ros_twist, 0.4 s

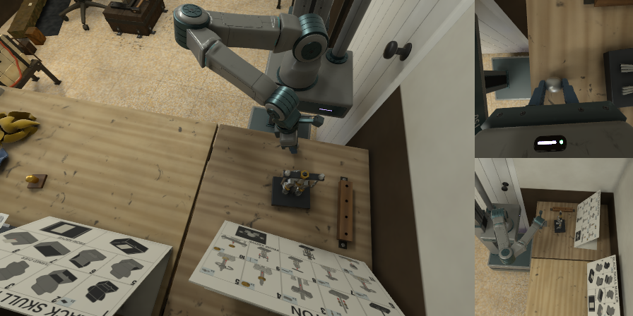R 374 23 855, -2 34 -94, 100 5 0, 33. Base. Camera 760 -78 1526, -40 -11 -91, -21 98 -2

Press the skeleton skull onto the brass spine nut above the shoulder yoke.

twist: {linear: {x: 0.008, y: 0.001, z: 0.070}, angular: {x: 0.00, y: 0.00, z: -0.09}}
gripper: {position: 0.000}
cmd_vel: {linear: {x: 0.000, y: 0.000}, angular: {z: 0.000}}
